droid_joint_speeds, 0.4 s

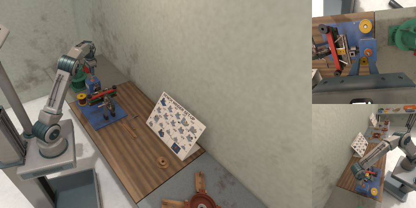R joints -43 37 28 73 -17 75 -129, 361 509 1109, 0 -1 -100, -33 94 -1, 24. Torso joints 558. Base. Camera 325 -854 2033, 30 67 -68, 94 -33 9

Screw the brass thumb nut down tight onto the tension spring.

[-0.07, 0.11, -0.01, -0.03, -0.04, -0.06, 0.06, 1.00, 0.000, 0.000, 0.000, 0.000]
